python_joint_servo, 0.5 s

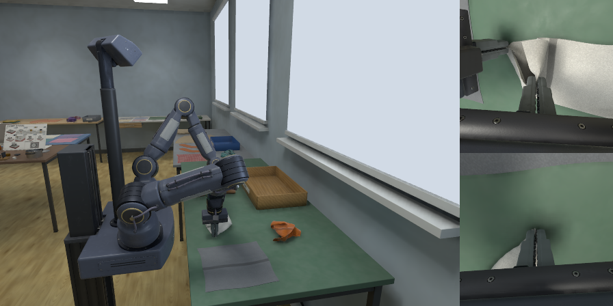R joints 4 69 40 113 -83 48 6, 358 31 15, 1 15 -99, -100 1 0, 3. L joints -1 34 -3 120 4 26 -6, 386 133 82, -1 -34 -94, 1 94 -34, 2. Torso joints 597. Base. Camera 198 -1098 688, 19 95 -25, 98 -20 0
right.servo_j([0.062, 1.196, 0.696, 1.967, -1.448, 0.844, 0.099])
right.gripper.move(0.003)
left.servo_j([-0.017, 0.601, -0.056, 2.095, 0.076, 0.454, -0.105])
left.gripper.move(0.002)
torso.move(0.597)
base.move(0.000, 0.000, 0.000)

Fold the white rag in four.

right.servo_j([0.023, 1.158, 0.754, 1.948, -1.347, 0.895, 0.074])
right.gripper.move(0.001)
left.servo_j([0.276, 0.602, 0.086, 2.071, 0.158, 0.503, -0.344])
left.gripper.move(0.000)
